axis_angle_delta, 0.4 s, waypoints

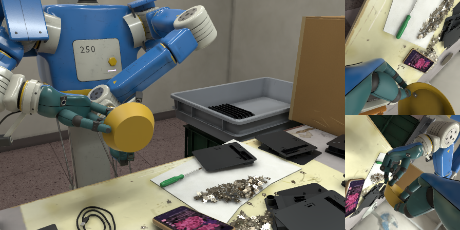R 607 -143 941, 83 49 -25, -53 83 -13, 0, tips 15 40 124, 20 51 126, 3 53 125. L 593 -96 877, 94 -19 28, -29 0 96, 0, tips 15 -39 125, 16 -54 125, 6 -44 70. Base. Camera 1134 -313 1155, -81 48 -33, 51 86 0

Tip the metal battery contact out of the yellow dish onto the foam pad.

right position: 0.0 -0.2 -0.2; rotation: 0.99 -0.16 0.00 2.3; thumb: 0.6 3.0 -1.5; index: -0.1 -2.1 -1.1; middle: 0.1 -0.9 -0.5
left position: 0.1 0.0 0.0; rotation: 0.95 -0.18 -0.26 1.9; gripper: 0.1; thumb: 0.0 -0.2 -0.1; index: 0.0 0.2 0.0; middle: 0.0 0.0 0.0
base: 0.0 0.0 0.0
